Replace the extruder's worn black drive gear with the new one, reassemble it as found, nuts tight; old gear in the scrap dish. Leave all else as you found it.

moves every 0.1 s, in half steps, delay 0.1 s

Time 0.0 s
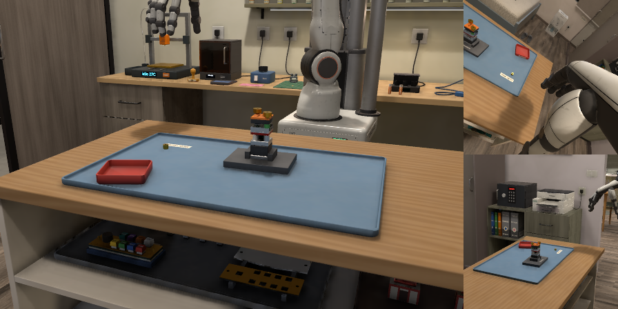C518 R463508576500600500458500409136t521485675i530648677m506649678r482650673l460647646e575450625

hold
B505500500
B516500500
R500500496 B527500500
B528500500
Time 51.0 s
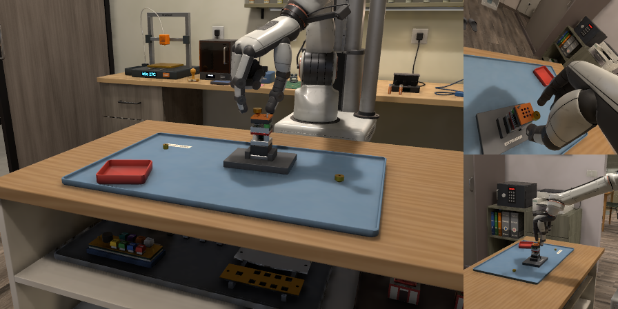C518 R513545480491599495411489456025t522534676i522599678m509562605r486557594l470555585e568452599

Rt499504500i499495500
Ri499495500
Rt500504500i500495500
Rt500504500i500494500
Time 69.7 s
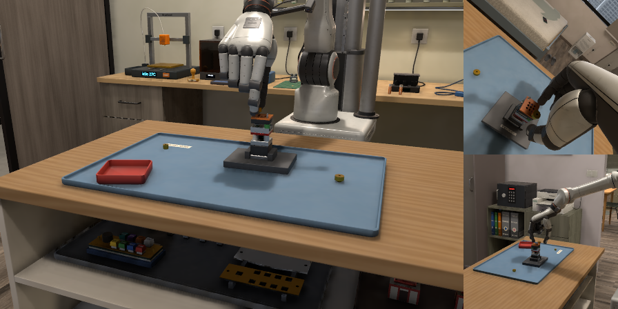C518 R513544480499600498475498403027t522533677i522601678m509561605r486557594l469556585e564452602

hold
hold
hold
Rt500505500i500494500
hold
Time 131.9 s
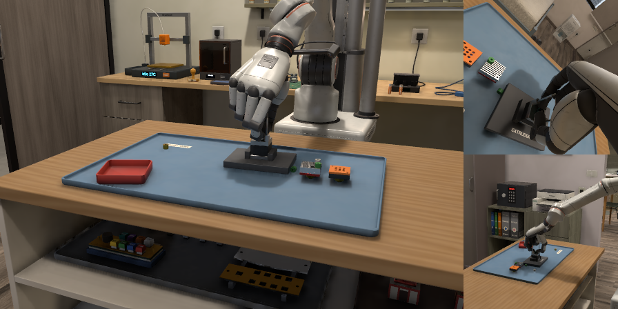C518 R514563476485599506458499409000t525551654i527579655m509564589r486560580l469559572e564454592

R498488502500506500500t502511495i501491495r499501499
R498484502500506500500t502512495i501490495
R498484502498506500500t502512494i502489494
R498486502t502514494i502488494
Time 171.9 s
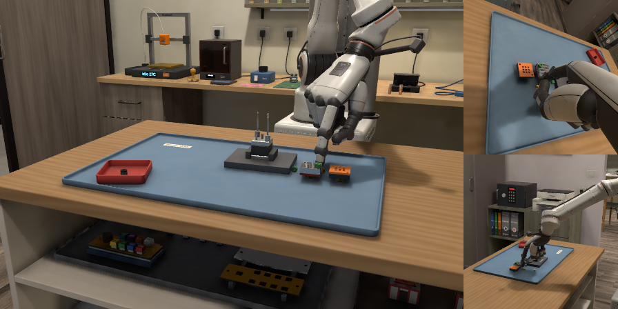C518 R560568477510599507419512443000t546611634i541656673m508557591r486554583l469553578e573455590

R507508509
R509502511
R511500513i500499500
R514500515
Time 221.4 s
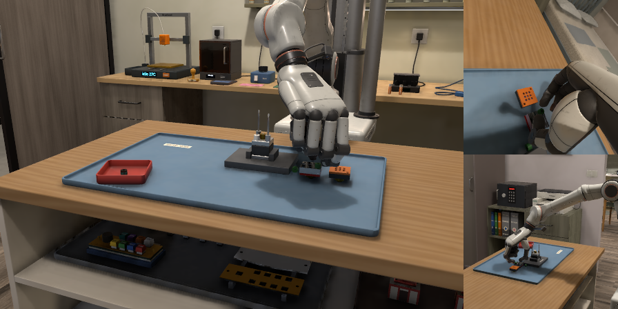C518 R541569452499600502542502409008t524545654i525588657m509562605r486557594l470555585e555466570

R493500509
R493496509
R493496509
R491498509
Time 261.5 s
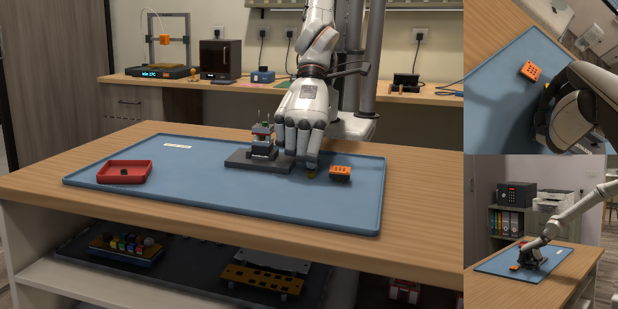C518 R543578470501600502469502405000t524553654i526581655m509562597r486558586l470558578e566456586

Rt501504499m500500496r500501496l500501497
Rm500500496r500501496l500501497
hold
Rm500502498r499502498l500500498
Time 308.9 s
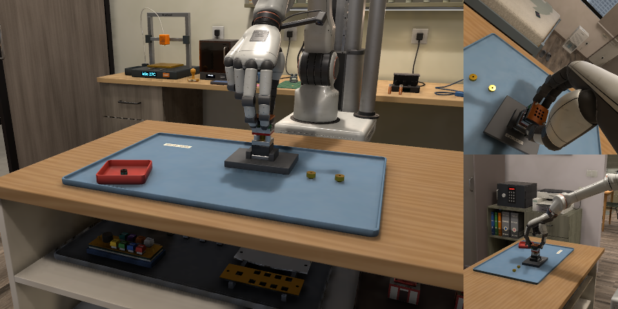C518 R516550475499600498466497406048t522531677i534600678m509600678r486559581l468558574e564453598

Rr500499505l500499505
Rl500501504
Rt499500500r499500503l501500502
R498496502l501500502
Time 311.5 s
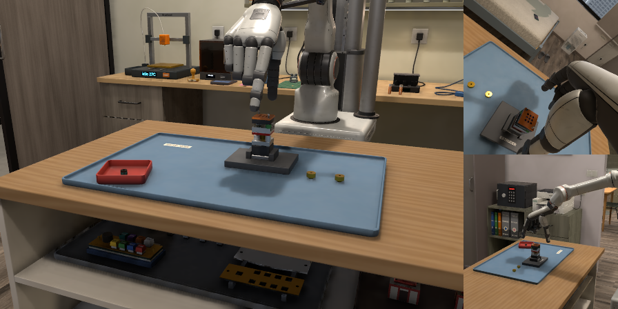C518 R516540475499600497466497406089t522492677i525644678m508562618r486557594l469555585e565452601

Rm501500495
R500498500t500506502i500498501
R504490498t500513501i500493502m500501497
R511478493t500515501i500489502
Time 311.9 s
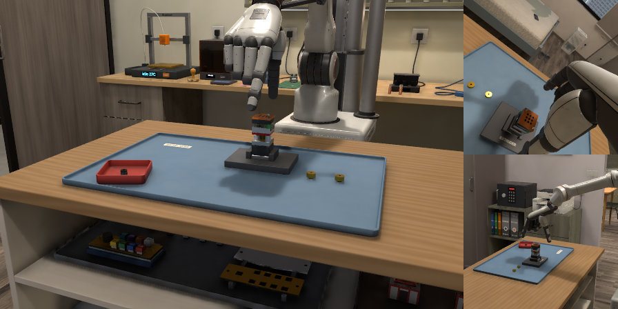C518 R516540475499600498466497406095t522488676i521647677m509562606r486557594l469555585e565452601

R531474474500498500500t499510500i500488501
R552482456502498500500t499510500i500488500
R566498443504498500500t500511500i500490500
R570512438t500511500i500489500
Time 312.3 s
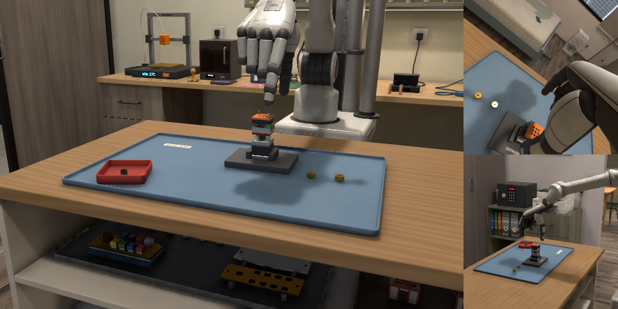C518 R524536468499600499467499406071t521504677i521631678m509562605r486557594l469555585e565452599

R561542447502498498500t500510500i500489500
R548570461t500509500i500489500
R529588475500498498500t500508497i500489495
R518596484502498498500t500508493i500488488
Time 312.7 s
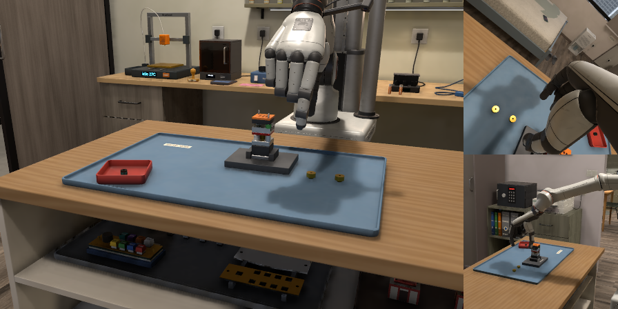C518 R536547457500600501468501405051t521517677i521616678m509562605r486557594l469555585e565455588

R509596493t501509486i502488480
R504590498500500498500t501508485i502489484
R502572502t500503492i502490492
R500550502t501506491i501492498
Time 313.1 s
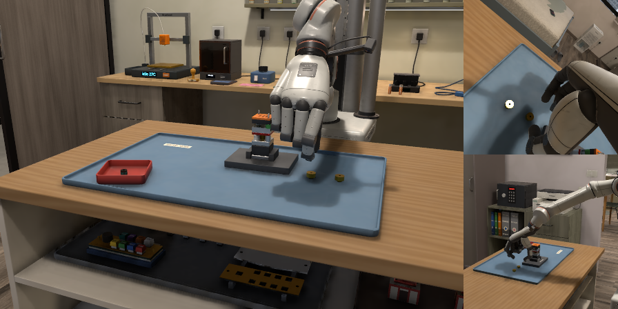C518 R539568454501600503469504405030t522529661i523599657m509562605r486557594l469555585e564459579

R498522502498498500500t502510494
R498508504t500501499i500499499
Rt500501500i501496498m500500498r500500498l501501498
Rt500498499i500499500m500500501r500499500l501500500
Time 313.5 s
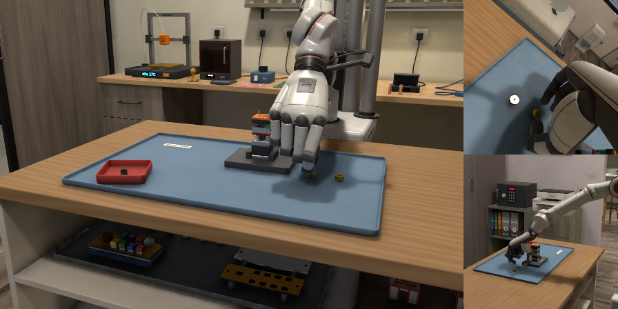C518 R539573455501600503470503405022t523534657i524594656m509562605r486557594l469555585e563460576

Rt501506498m500500501r500500501
Rt501502498i500498500m500500501r500500501
Rt501503499i500499500
R498498502
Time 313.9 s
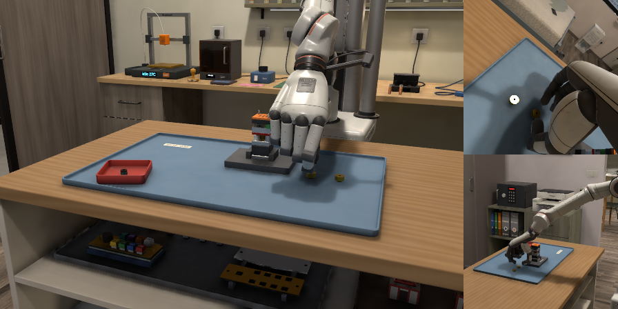C518 R539573455501600503470503405018t524538654i525592656m509562605r486557594l470555585e563460576

Rt500506499i500496499m500500497r500500497l500501498
Rt500503500i500501500m500501500r499500500l500501500
Rt500503499i500498499m500500499r500500499l500500499
Rt500500501i500502501m500500502r500500502l500499501
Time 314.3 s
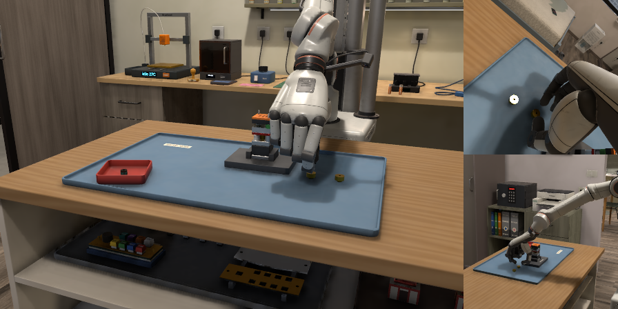C518 R538573455501600503470503405014t524542654i525591656m509562604r486557593l470556584e563460576

R498502502r500500501
R500514502t500499501
R500522502
R500518502
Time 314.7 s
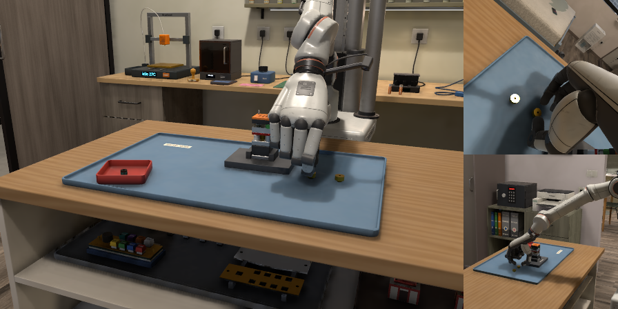C518 R539575455501600503470503405014t524542655i525592657m509562605r486557594l469555585e563461576

R500510502500502500500
R500508502
R500506502
hold
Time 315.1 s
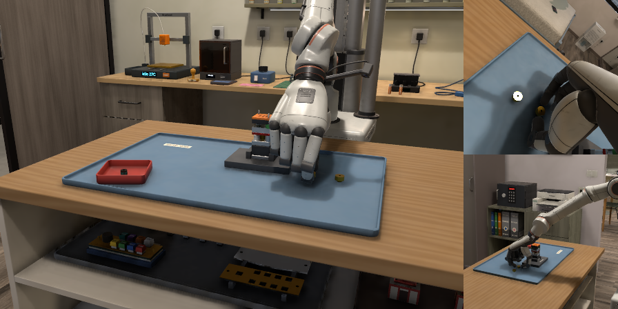C518 R539578455501600503469503405014t524541655i525592657m509562605r486557594l469555585e563462574

hold
Rt500505500i500496500
Rt500506500i500495500
hold
Ri500495500
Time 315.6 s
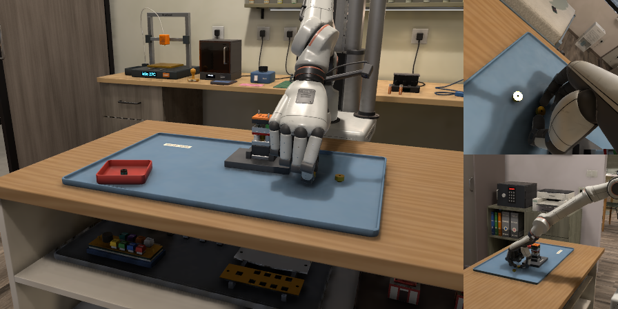C518 R539578454501600503469503405008t524546655i525589656m509562605r486557594l469555585e563462574

Rt500501500i500495500
R498500502t500502500i500495500
Rt500503500i501495500
Rt500499500i500499500
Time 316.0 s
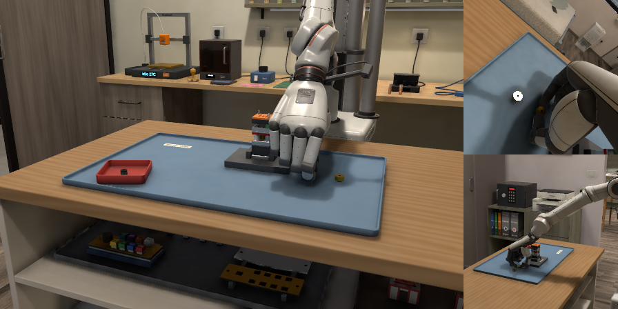C518 R538578454501600503469503405004t524548655i525585657m509562605r486557594l469555585e563462574

Rt500502498i500498498m500500498r500500498l501501498
Rt501503498m500499495r500500496l501501496
R500498502i501496499r500500496
Rm500500495r500500496l501501496
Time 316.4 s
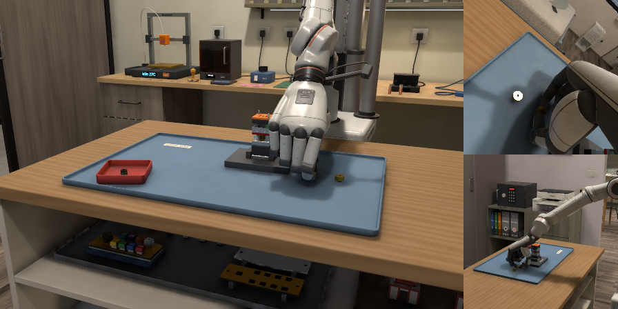C518 R538578455501600503469503405003t524548654i526583656m509561602r486557591l470556582e563462574

Rt500503499m500500495r500500496l501501497
Rr500501496l501501497
Rt500504499m500500496r500501496l500501497
hold
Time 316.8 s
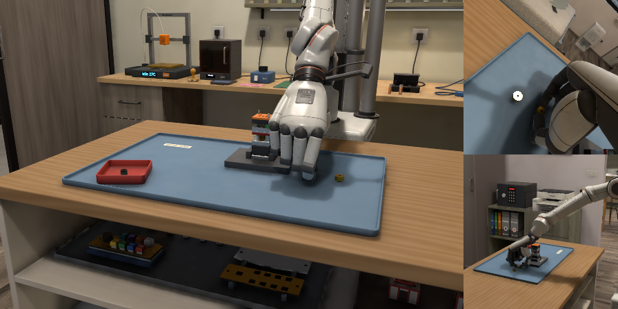C518 R538578454501600503469503405003t524548654i526583656m509561596r486557586l470557578e563462574

Rm500501497r500501497l500501497
R500496502
R500488502m500502498r499502498
R500474502
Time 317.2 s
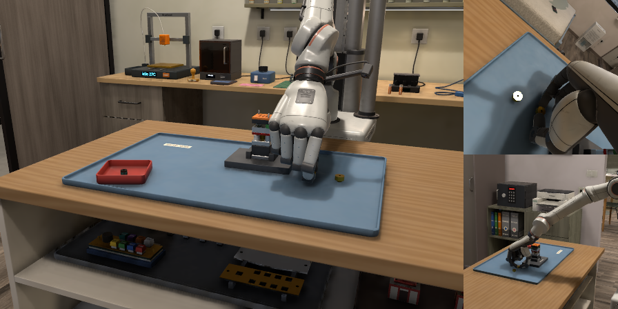C518 R539578455501600503469504405003t524548654i526583657m509562593r486558583l469558574e563462574

R498456502500506500500
R498438504500514500500
R496418504500522500500
R493408509500528500500
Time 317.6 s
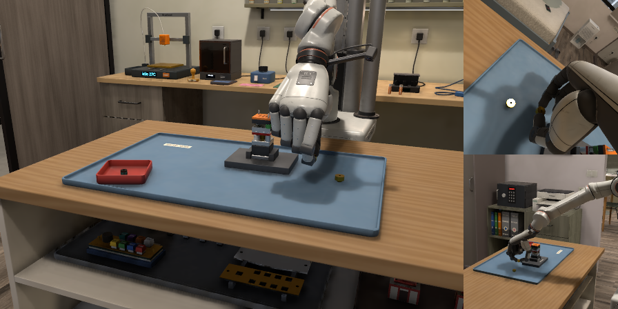C518 R538567455502600503462503408004t524548654i526583657m509563592r485559582l469558574e564460578

R489402511500532502500
R482404518502532502500
R473410527502532500500
R462422540502532500500
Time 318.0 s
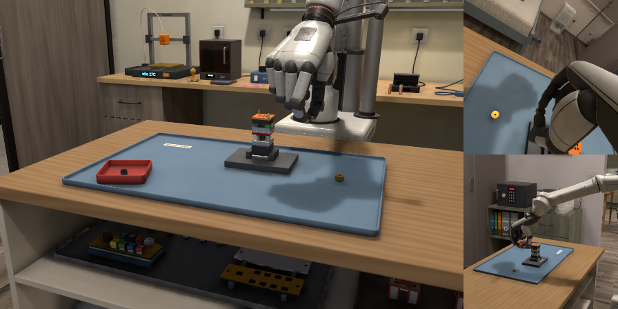C518 R535547458502600502441503419004t524548654i526583657m509563592r485559582l469558574e567456585

R449444554502532502500
R440466563502532502500
R435490569502532500500
R437512569502532500500
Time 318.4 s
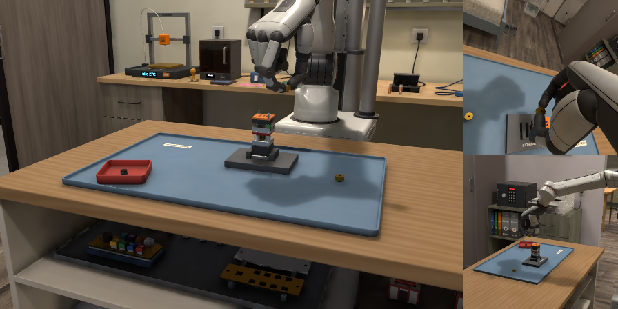C518 R524536469503600501423503436004t524548654i526583657m509563592r485560582l469558574e567454593

R442534561502530502500
R457544545504526502500
R476544525504518502500
R493532511502510502500
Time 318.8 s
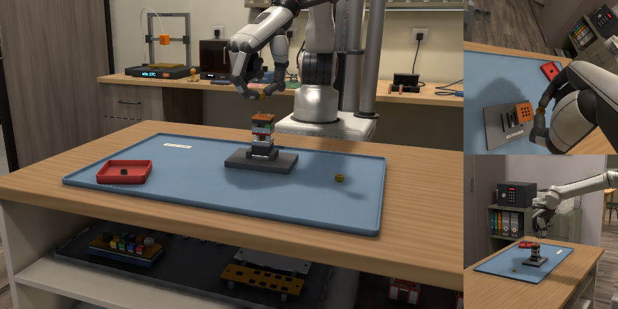C518 R514542480504600501412503452004t524548654i526583657m509563592r485560582l469558574e566453597

R498516504
hold
hold
R500500504
R500502504
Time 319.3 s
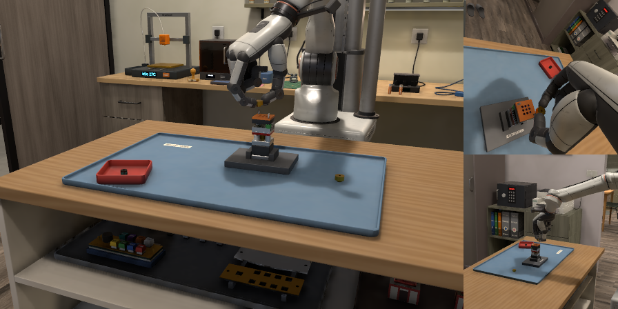C518 R513546481503600501410503456004t524548654i526583657m509563592r485560582l469558574e566453595

R500506502
R500506502
R500504502t501503499r500501499
R498502502
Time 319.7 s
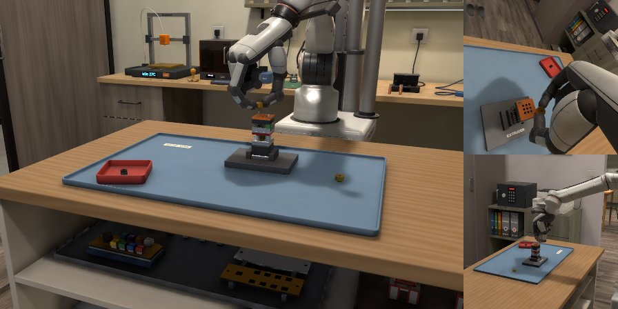C518 R513548481503600502410503456004t524548654i526583657m509563592r485560582l469558574e566453595

R498506502
R500508502
R500508502
R500504502
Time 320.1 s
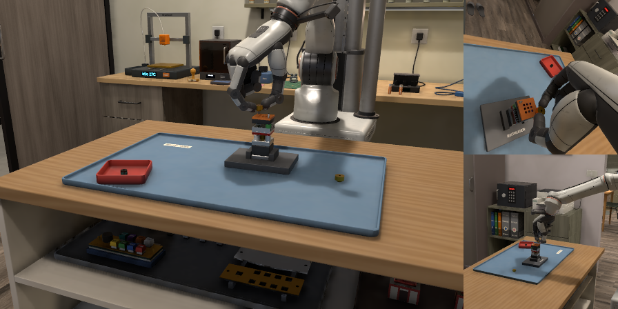C518 R513549481503600502410503456004t525548654i526583657m509563592r486560581l469558574e566453595

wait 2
Rt500502499i500498499
Rt500501500i500499500
Rt500499500i500501500
Rt500498500i500502500
Rt500498500i500502500
Rt500497500i500503500
Rt500494500i499507500m500499504r500499502l500499502
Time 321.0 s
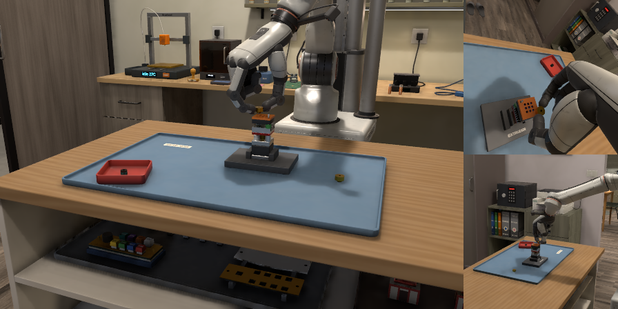C518 R513550481503600502410503456007t525546655i526585657m509563592r486560581l469558574e566453595

Rt500496500m500499508r500498506l500498505
Rm500499510
Rm500500508
Rm500500505r500500503l501500502
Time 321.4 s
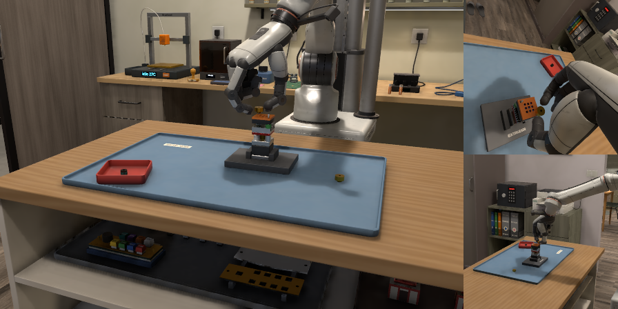C518 R513550481503600502410503456014t525541655i525592657m509562600r486558587l469557578e566453595

Rr500500503l501500502
Rm500500502r500500503l501500502
Rr500500503l500500502
Rr500500503l500500502
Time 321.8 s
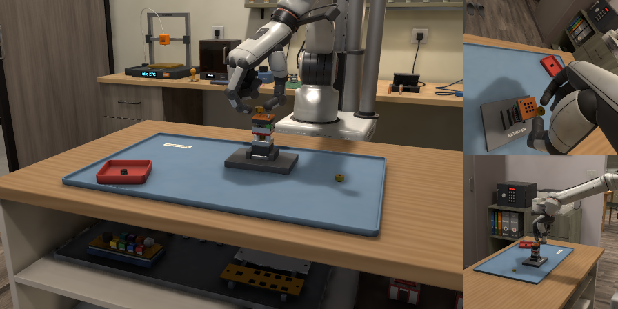C518 R513550481503600502410503456014t525541655i525592657m509562605r486558590l469556581e566453595

Rl500500502
Rr500499502l501500502
hold
Rl501499501
R500492502
R500478502
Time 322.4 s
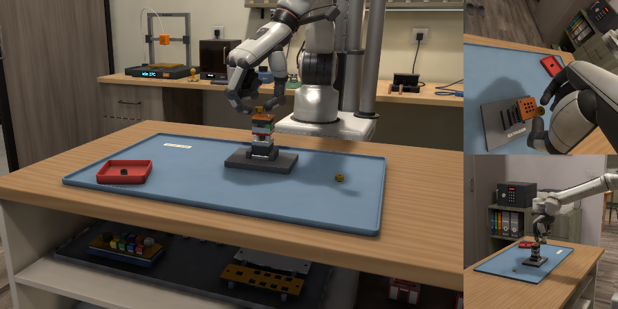C518 R513550481503600502410503456014t525541655i525592657m509562605r486557594l470556584e566453595

R510468495500496500500
R535468474500484500500
R559474453500472500500
R572486444500468500500
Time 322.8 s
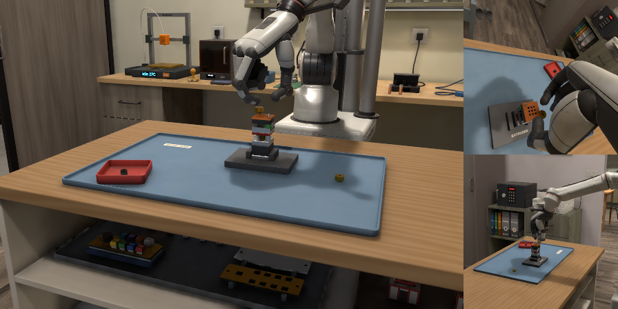C518 R518544477503600502414503449014t525541655i525592657m509562605r486557594l470555584e567453595

R580492437500466498500
R580500437498466498500
R578510439498466498500
R576526442498464498500
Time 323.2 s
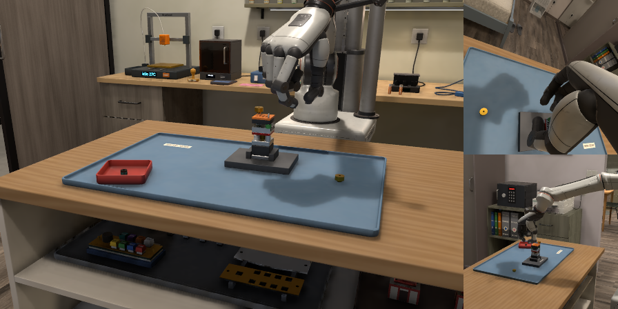C518 R535543463502600503430503429014t525541655i525592657m509562605r486557594l470555584e568455590

R567546449498464498500
R554570458498464498500
R539584470498466498500
R524590483496468496500
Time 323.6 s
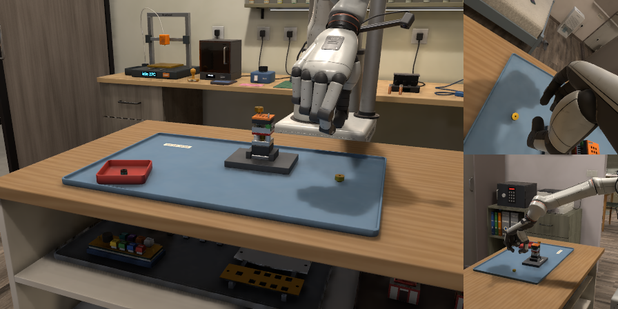C518 R549555452500600505452504412014t525541655i525592657m509562605r486557594l470555584e569458581

R511580493496472496500
R502560500498482496500
R498540502498492498500
hold
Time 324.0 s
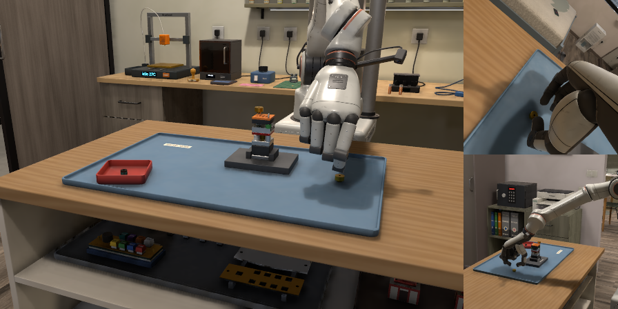C518 R552571450501600504469505405014t525541655i525592657m509562605r486557594l470555584e567461574

R498502504
hold
hold
R498512504
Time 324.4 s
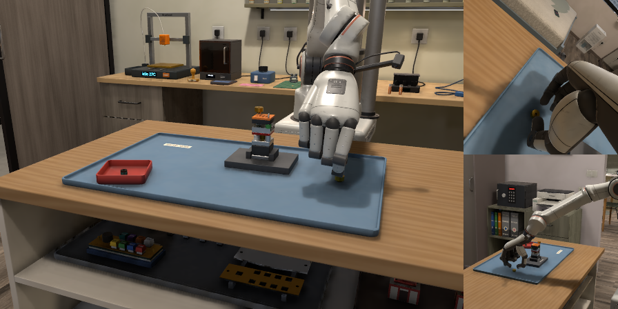C518 R552572450501600503469504405014t525541655i525592657m509562605r486557594l470555584e567461574

R501522506
R500522504
R500512502
R498508502
